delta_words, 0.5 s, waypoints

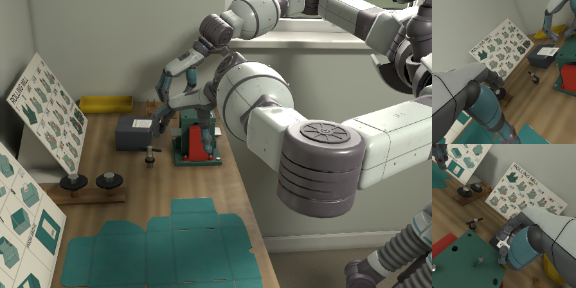R -93 587 1405, -4 100 -3, -95 -5 -31, 17, tips 24 53 143, 34 90 154, 9 90 154. L -57 561 1088, -12 99 5, 92 13 -36, 119, tips 21 13 152, 34 -129 154, 9 -130 155. Base. Camera 758, 2 47 88, 100 -5 0

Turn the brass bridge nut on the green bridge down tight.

R right 16 up 2 away 16 tipaway 1 tipright 1 open 41t487460508i500499500m500499500 L right 5 up 3 away 3 tipaway 0t500500501i500499500m500500500 B500500500
